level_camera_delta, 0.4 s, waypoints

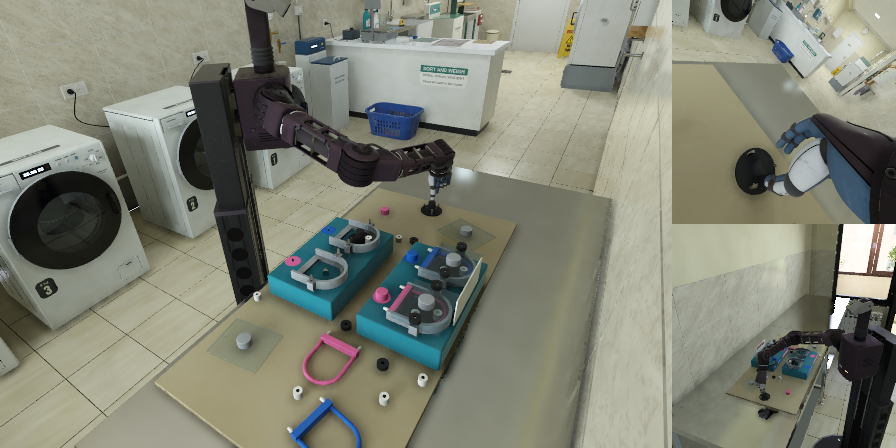R 280 615 1097, 0 100 0, 32 0 95, 37, tips 12 14 105, 20 64 106, 5 64 105, -8 34 55, -18 33 50. Base. Camera 691, -2 55 84, 100 5 0

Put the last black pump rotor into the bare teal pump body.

R498508500500500500501t500500500i500500500m500500500r500501499l501500500 B500500500
